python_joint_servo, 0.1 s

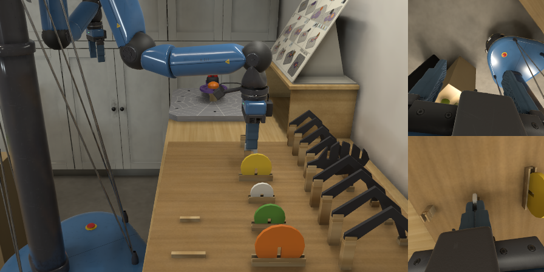R joints 54 13 85 0 -98 -22, 336 -568 62, 0 0 -100, -53 -85 0, 5. L joints 47 -10 123 0 -112 -47, 270 420 126, 0 1 -100, 0 -100 -1, 94. Torso joints 760. Base. Camera -278 -1286 470, 50 77 -38, 84 -54 1
right.servo_j([0.941, 0.221, 1.490, -0.005, -1.711, -0.378])
right.gripper.move(0.005)
left.servo_j([0.820, -0.183, 2.151, -0.002, -1.962, -0.822])
left.gripper.move(0.094)
torso.move(0.760)
base.move(0.000, 0.000, 0.000)

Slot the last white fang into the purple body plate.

right.servo_j([0.934, 0.221, 1.569, -0.003, -1.790, -0.371])
right.gripper.move(0.000)
left.servo_j([0.821, -0.182, 2.149, -0.002, -1.961, -0.823])
